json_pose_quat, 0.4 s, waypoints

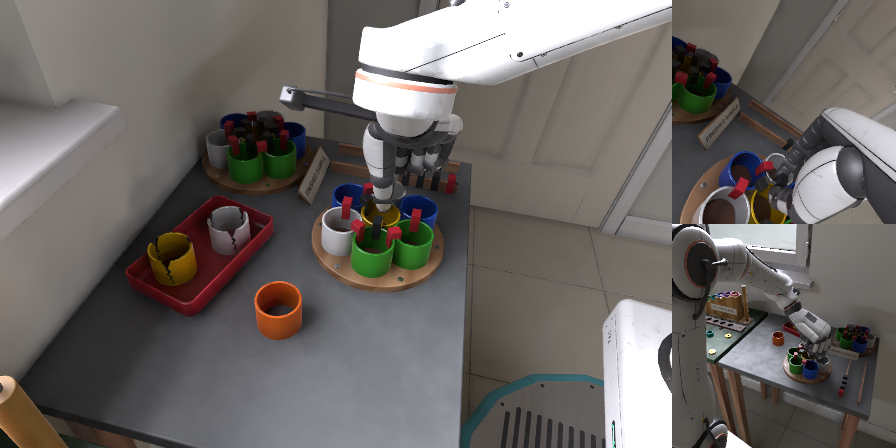R 545 -55 72, 0 -6 -100, 9 -99 6, 1, tips 21 51 176, 23 81 177, 9 64 90, -14 60 80, -31 59 72. Base. Camera 432 476 493, 25 -70 -67, -93 -37 5
{"arm": {"position": [0.545, -0.055, 0.072], "rotation": [0.030, 0.999, 0.045, -0.001], "gripper": 0.001, "thumb": [0.021, 0.051, 0.176], "index": [0.023, 0.081, 0.177], "middle": [0.009, 0.064, 0.090], "ring": [-0.014, 0.060, 0.080], "little": [-0.031, 0.059, 0.072]}, "base": [0.000, 0.000, 0.000]}

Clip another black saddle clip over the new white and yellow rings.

{"arm": {"position": [0.545, -0.056, 0.059], "rotation": [0.030, 0.999, 0.043, -0.001], "gripper": 0.000, "thumb": [0.024, 0.071, 0.169], "index": [0.026, 0.061, 0.169], "ring": [-0.015, 0.061, 0.080]}}
